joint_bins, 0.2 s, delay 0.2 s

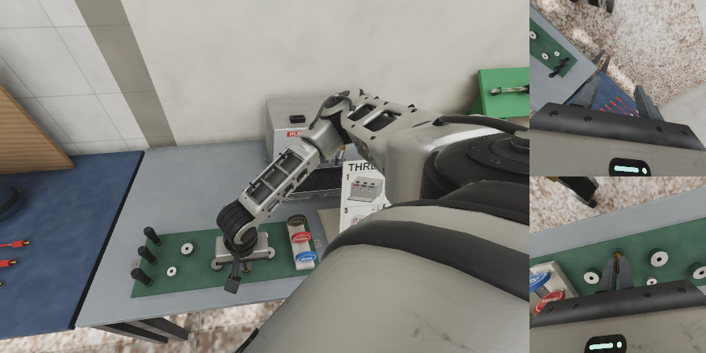R joints 67 42 -114 120 53 -68 124, 282 -148 801, 0 0 -100, 57 82 0, 7. L joints 116 79 -89 121 109 -110 46, 320 329 1159, 1 0 -100, 0 100 0, 61. Torso joints 474. Base. Head -42 47. Camera 100 -53 1347, 51 -45 -73, -66 -75 0

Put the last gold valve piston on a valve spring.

136 134 133 140 137 120 127 0 128 128 128 128 128 128 128 141 128 128 128 128 128 128
